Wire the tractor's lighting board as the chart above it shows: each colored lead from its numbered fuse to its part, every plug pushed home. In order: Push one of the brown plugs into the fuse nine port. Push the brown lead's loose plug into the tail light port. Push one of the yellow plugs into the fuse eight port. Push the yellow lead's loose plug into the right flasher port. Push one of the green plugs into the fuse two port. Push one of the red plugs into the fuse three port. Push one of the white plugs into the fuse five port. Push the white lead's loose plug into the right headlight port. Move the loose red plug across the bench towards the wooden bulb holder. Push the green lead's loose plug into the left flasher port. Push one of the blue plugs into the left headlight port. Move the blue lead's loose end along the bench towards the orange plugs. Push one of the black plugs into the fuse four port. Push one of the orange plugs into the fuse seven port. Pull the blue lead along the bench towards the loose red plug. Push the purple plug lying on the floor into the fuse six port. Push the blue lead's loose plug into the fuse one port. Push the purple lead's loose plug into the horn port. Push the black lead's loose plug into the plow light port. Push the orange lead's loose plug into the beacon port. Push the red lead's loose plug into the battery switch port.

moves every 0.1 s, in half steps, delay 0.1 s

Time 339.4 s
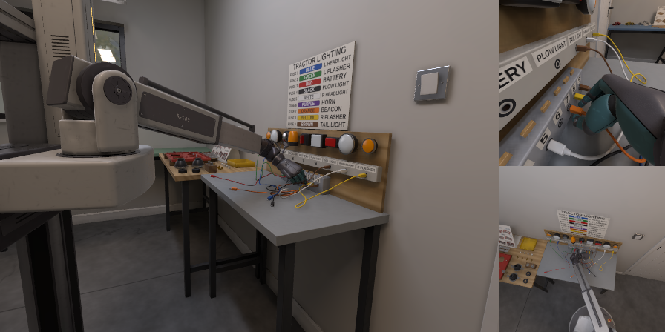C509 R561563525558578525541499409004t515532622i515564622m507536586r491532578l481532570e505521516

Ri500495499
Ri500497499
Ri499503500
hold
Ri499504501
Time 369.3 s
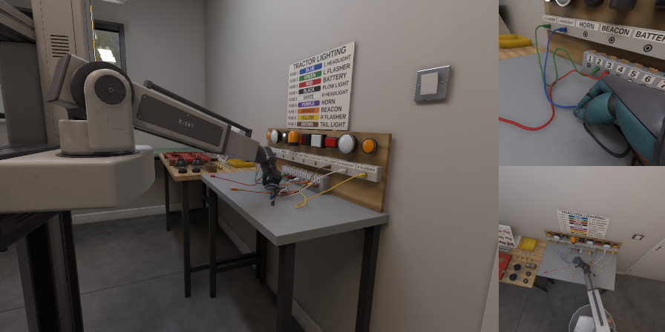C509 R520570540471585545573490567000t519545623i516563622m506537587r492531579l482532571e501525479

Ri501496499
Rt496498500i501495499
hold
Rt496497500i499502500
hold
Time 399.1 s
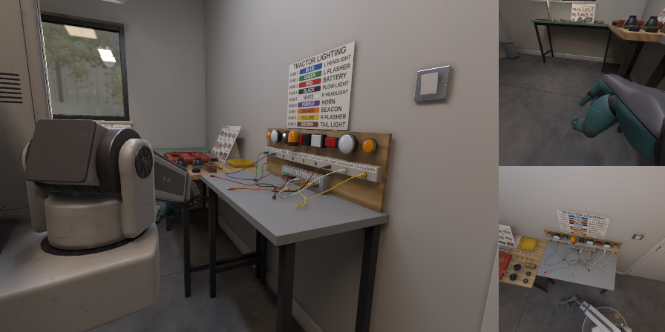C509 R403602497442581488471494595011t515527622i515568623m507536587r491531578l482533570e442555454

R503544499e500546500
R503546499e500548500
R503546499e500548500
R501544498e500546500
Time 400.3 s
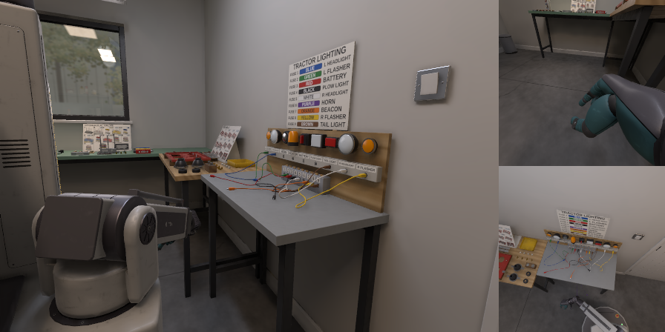C509 R403632497442581488471494595011t515527622i515568623m507536587r491531578l482533570e442587454

R500542500e500544500
R503544499e500546500
R503546499e502546501
R501542498e500544500
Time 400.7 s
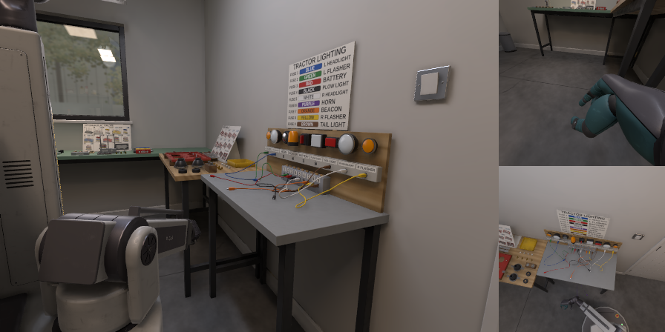C509 R403642497442581488471494595011t515527622i515568623m507536587r491531578l482533570e442597454

R500544500e499544502
R502544501e499546502
R503544499e499544502
R501544498e500544500
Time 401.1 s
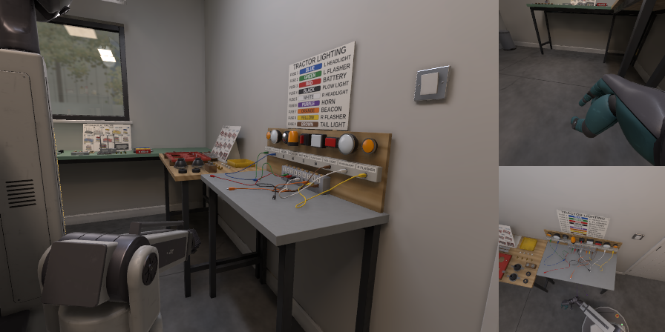C509 R403650497442581488471494595011t515527622i515568623m507536587r491531578l482533570e442604454

R500542500e500544500
R502542501e499544502
R503544499e499544502
R501544498e500546500
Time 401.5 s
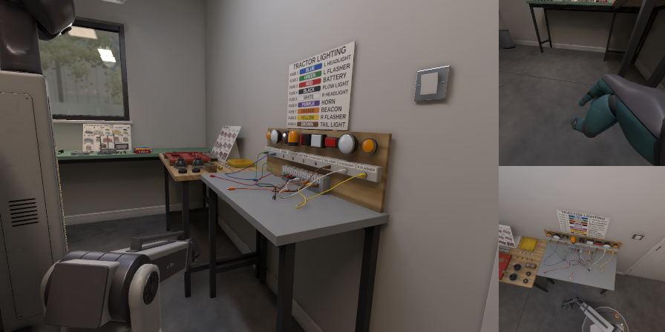C509 R403661497442581488471494595011t515527622i515568623m507536587r491531578l482533570e442615454

R500544500e499544502
R500540500e500542500
R503538499e500540500
R503536499e500538500
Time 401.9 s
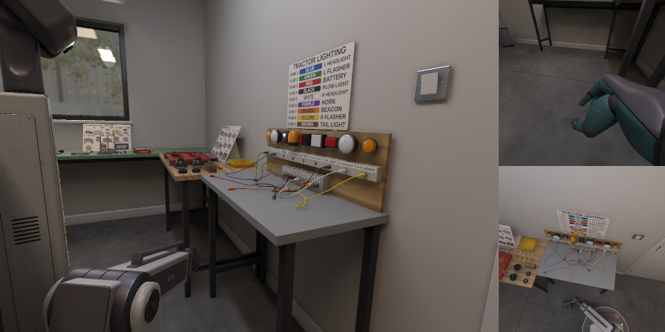C509 R403670497442581488471494595011t515527622i515568623m507536587r491531578l482533570e442624454

R500532500e498536499
R500526500e498530499
R500518500e500520500
R503512499e499512502
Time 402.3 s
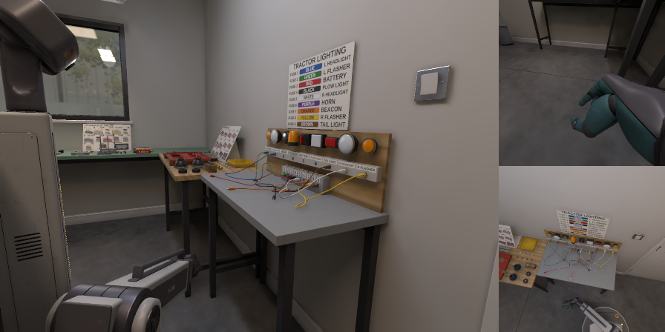C509 R403675497442581488471494595011t515527622i515568623m507536587r491531578l482533570e442630454

hold
hold
hold
R500500500
hold
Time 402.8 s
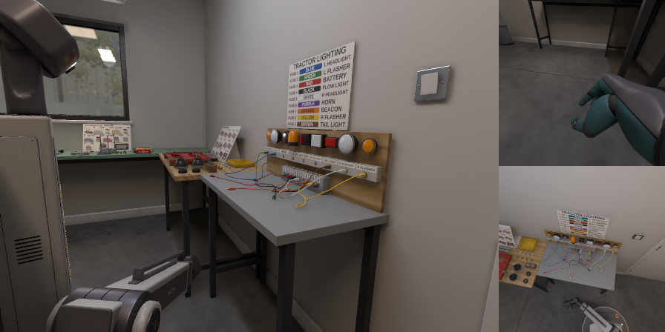C509 R403676497442581488471494595011t515527622i515568623m507536587r491531578l482533570e442631454

hold
R502508501e502510501
R502522501e502524501
R501536498e500538500
R501548498e500548500
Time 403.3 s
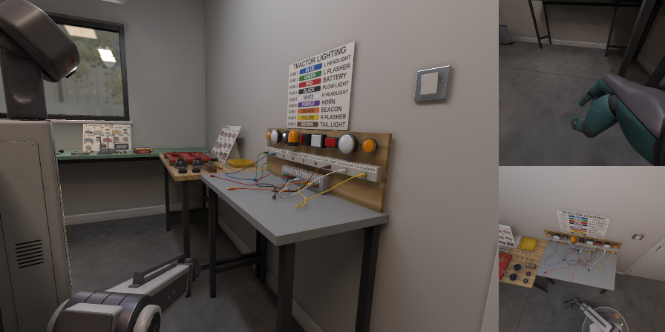C509 R403681497442581488471494595011t515527622i515568623m507536587r491531578l482533570e442636454

R500556500e499556502
R500552500e499552502
R500550500e502550501
R503546499e502546501
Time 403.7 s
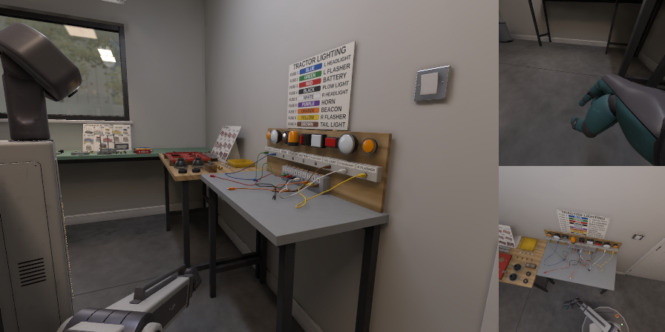C509 R403691497442581488471494595011t515527622i515568623m507536587r491531578l482533570e442644454

R503544499e502544501
R500538500e500540500
R500530500e498534499
R500516500
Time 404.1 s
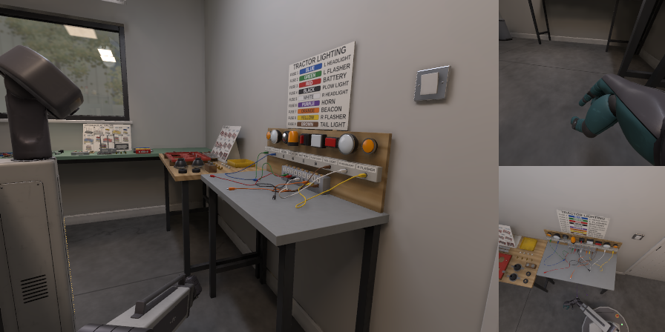C509 R403701497442581488471494595011t515527622i515568623m507536587r491531578l482533570e442655454

hold
hold
hold
hold
R517506497
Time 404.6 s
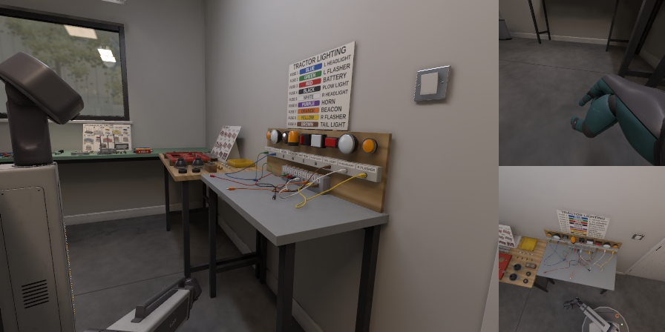C509 R403701497442581488471494595011t515527622i515568623m507536587r491531578l482533570e442656454

R536512493500498500500
R559518492499496502500
R575526491499496502500
R586534489500494500500
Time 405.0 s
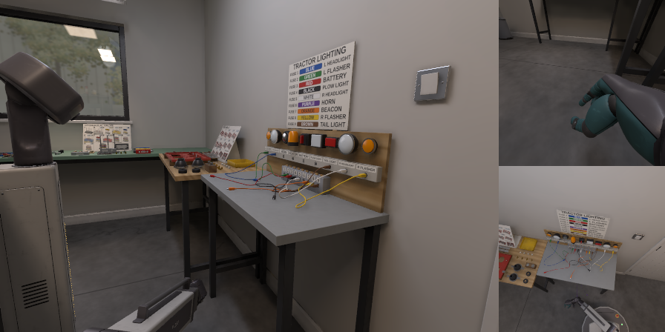C509 R410703496442580487470494595011t515527622i515568623m507536587r491531578l482533570e448658454

R592538486500494500500
R594540487500494500500
R593544489498494499500
R592546491498494499500
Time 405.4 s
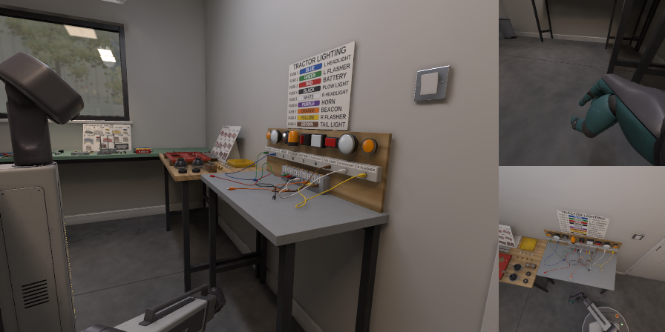C509 R429711493442580485466493594011t515527622i515568623m507536587r491531578l482533570e464665454

R591548488500494500500
R588552488500494500500
R587552490498494499500
R587554490498494499500
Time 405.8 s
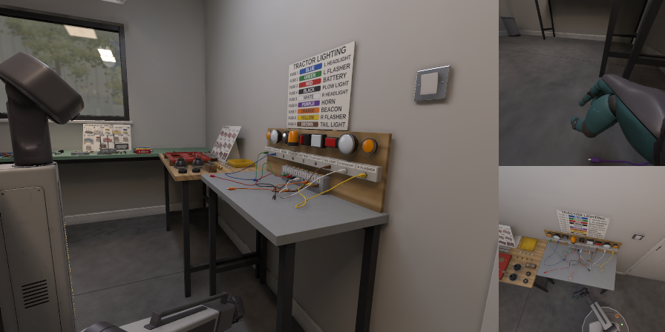C509 R451723491442580482462493592011t515527622i515568623m507536587r491531578l482533570e486677456

R585554491
R573550493498496499500
R559540492498496499500
R542528495
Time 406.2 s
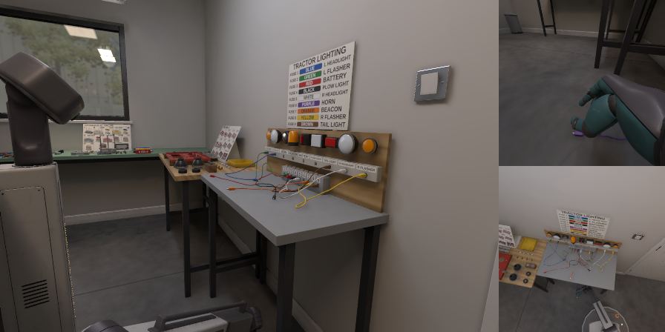C509 R466733489443580480460493591011t515527622i515568623m507536587r491531578l482533570e498685457

R529520496500498500500
R514510497
R506504499
hold
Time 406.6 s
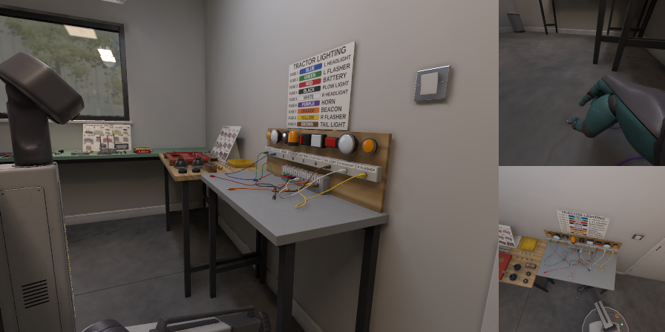C509 R473737489443579479458493591011t515527622i515568623m507536587r491531578l482533570e504690457

hold
hold
hold
R499500502
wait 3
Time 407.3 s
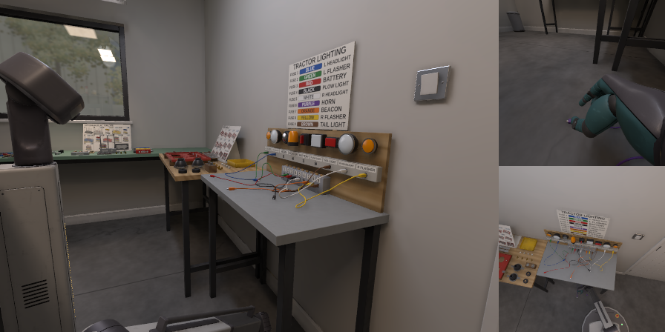C509 R473738489443580479458494591011t515527622i515568623m507536587r491531578l482533570e504690457

R501510503500498500500
R501524506499496502500
R502542511499492502500
R503554514499490502500
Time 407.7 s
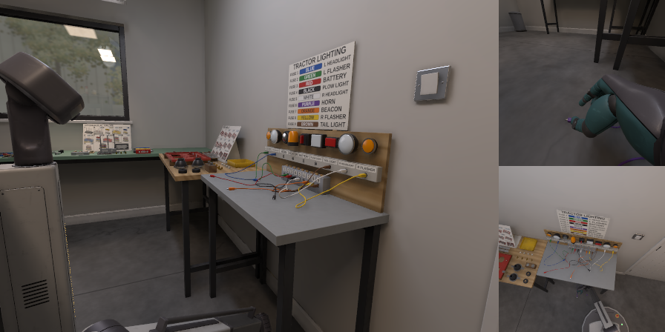C509 R473741490443579478456494590011t515527622i515568623m507536587r491531578l482533570e504692459

R504554515499490502500
R504546512500492500500
R502534508500494500500
R501524506500496500500
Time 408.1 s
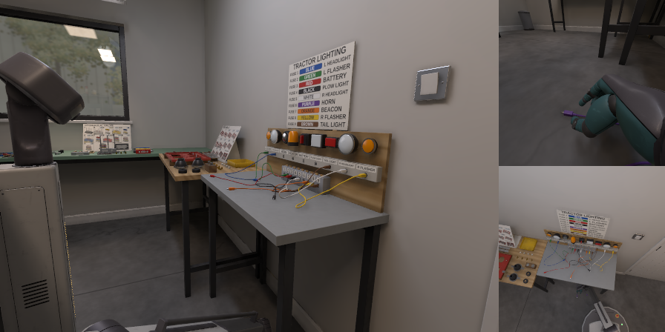C509 R473753492444578473450494586011t515527622i515568623m507536587r491531578l482533570e507704466

R502512504
R501504503500498500500
hold
hold
